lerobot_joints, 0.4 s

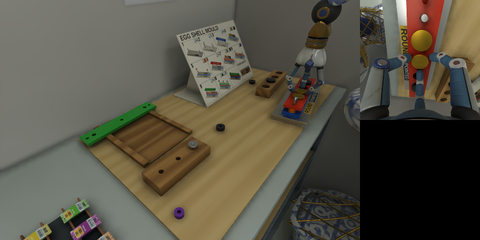R joints -29 16 -19 136 11 29 20, 367 65 89, 0 0 -100, 95 -32 0, 44, tips 0 -29 146, 27 16 147, -26 14 147. Torso joints 550. Base. Camera 204 861 425, 60 -58 -55, -72 -69 -5
{"j1.pos": -29.1, "j2.pos": 16.0, "j3.pos": -18.8, "j4.pos": 135.7, "j5.pos": 10.7, "j6.pos": 29.3, "j7.pos": 20.3, "grip.pos": 31, "thumb_x.pos": 0.0, "thumb_y.pos": -29.4, "thumb_z.pos": 146.5, "index_x.pos": 27.0, "index_y.pos": 15.5, "index_z.pos": 146.6, "middle_x.pos": -25.6, "middle_y.pos": 14.5, "middle_z.pos": 146.7, "t1.pos": 550.0, "forward.pos": 0.0, "left.pos": 0.0, "turn_left.pos": 0.0}

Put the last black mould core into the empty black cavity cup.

{"j1.pos": -25.1, "j2.pos": 18.0, "j3.pos": -20.3, "j4.pos": 127.8, "j5.pos": 10.4, "j6.pos": 35.9, "j7.pos": 17.7, "grip.pos": 32, "thumb_x.pos": 0.0, "thumb_y.pos": -30.0, "thumb_z.pos": 146.5, "index_x.pos": 25.8, "index_y.pos": 15.4, "index_z.pos": 146.6, "middle_x.pos": -26.6, "middle_y.pos": 15.5, "middle_z.pos": 146.7, "t1.pos": 549.9, "forward.pos": 0.0, "left.pos": 0.0, "turn_left.pos": 0.0}
